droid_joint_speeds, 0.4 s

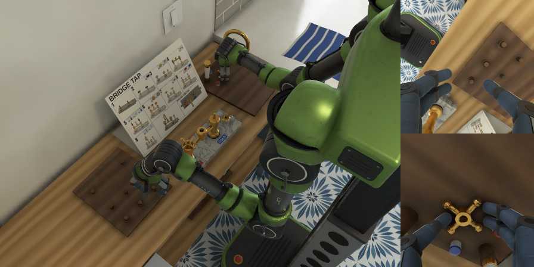R joints 8 22 65 -30 -58 -129, 639 -343 29, 0 0 -100, -65 76 -1, 46, tips 0 -32 145, 12 31 146, -12 31 147. L joints 15 -7 126 -12 -80 -164, 441 341 173, 0 0 -100, 83 55 0, 46, tips 0 32 145, 12 -31 147, -12 -30 146. Torso joints 780. Base. Camera -10 644 1262, 35 -44 -83, -78 -62 0

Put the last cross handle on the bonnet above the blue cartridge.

[0.00, 0.00, 0.00, 0.00, 0.00, 0.00, 0.72, 0.000, 0.016, 0.000, 0.000, -0.017, 0.000, 0.000, -0.017, 0.000, 0.00, 0.00, 0.00, 0.00, 0.00, 0.00, 0.64, 0.000, 0.000, 0.000, 0.000, 0.000, 0.000, 0.000, 0.000, 0.000, 0.000, 0.000, 0.000, 0.000]
